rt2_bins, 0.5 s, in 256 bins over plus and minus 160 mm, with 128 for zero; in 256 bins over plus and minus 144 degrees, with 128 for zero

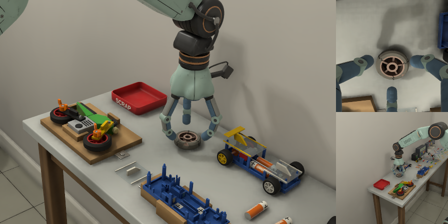R 573 77 817, 1 1 -100, -53 -85 -1, 62, tips 0 -39 146, 34 20 146, -34 20 147. Base. Camera 46 -570 1325, 51 70 -49, 82 -57 5

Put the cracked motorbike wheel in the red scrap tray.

0 128 128 119 128 128 128 143 128 128 128 128 128 128 128 128 128 128 128 128
